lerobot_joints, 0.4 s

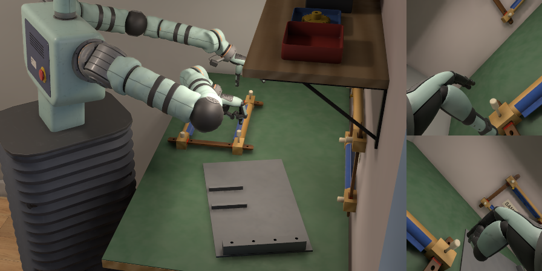R joints 50 65 -62 128 65 -130 155, 458 -291 110, 20 -16 -97, 74 -62 25, 0, tips 18 38 69, 14 44 106, 5 37 64. L joints 76 17 -65 53 66 -38 27, 658 -65 101, 20 -17 -97, -75 61 -26, 81, tips 12 11 103, 20 -87 105, 5 -89 105. Torso joints 261. Base. Camera -465 -1657 1084, 43 73 -53, 86 -51 -1
{"right_j1.pos": 49.7, "right_j2.pos": 64.7, "right_j3.pos": -62.0, "right_j4.pos": 128.0, "right_j5.pos": 64.8, "right_j6.pos": -129.9, "right_j7.pos": 155.5, "right_grip.pos": 0, "right_thumb_x.pos": 18.4, "right_thumb_y.pos": 38.0, "right_thumb_z.pos": 68.7, "right_index_x.pos": 14.1, "right_index_y.pos": 43.8, "right_index_z.pos": 105.7, "right_middle_x.pos": 5.2, "right_middle_y.pos": 36.7, "right_middle_z.pos": 63.9, "left_j1.pos": 75.6, "left_j2.pos": 17.2, "left_j3.pos": -65.0, "left_j4.pos": 53.4, "left_j5.pos": 66.0, "left_j6.pos": -37.7, "left_j7.pos": 27.2, "left_grip.pos": 100, "left_thumb_x.pos": 12.4, "left_thumb_y.pos": 10.5, "left_thumb_z.pos": 103.2, "left_index_x.pos": 19.6, "left_index_y.pos": -87.4, "left_index_z.pos": 104.9, "left_middle_x.pos": 4.9, "left_middle_y.pos": -89.2, "left_middle_z.pos": 105.1, "t1.pos": 261.1, "forward.pos": 0.0, "left.pos": 0.0, "turn_left.pos": 0.0}

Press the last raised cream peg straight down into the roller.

{"right_j1.pos": 48.9, "right_j2.pos": 63.6, "right_j3.pos": -62.9, "right_j4.pos": 127.3, "right_j5.pos": 62.7, "right_j6.pos": -129.7, "right_j7.pos": 155.8, "right_grip.pos": 0, "right_thumb_x.pos": 17.4, "right_thumb_y.pos": 37.3, "right_thumb_z.pos": 67.6, "right_index_x.pos": 14.1, "right_index_y.pos": 40.1, "right_index_z.pos": 104.8, "right_middle_x.pos": 5.0, "right_middle_y.pos": 36.7, "right_middle_z.pos": 62.4, "left_j1.pos": 76.2, "left_j2.pos": 16.6, "left_j3.pos": -65.4, "left_j4.pos": 53.4, "left_j5.pos": 64.1, "left_j6.pos": -39.7, "left_j7.pos": 30.0, "left_grip.pos": 71, "left_thumb_x.pos": 12.5, "left_thumb_y.pos": -7.5, "left_thumb_z.pos": 104.4, "left_index_x.pos": 19.5, "left_index_y.pos": -75.6, "left_index_z.pos": 105.1, "left_middle_x.pos": 4.9, "left_middle_y.pos": -75.5, "left_middle_z.pos": 105.1, "t1.pos": 261.1, "forward.pos": 0.1, "left.pos": 0.0, "turn_left.pos": 0.0}
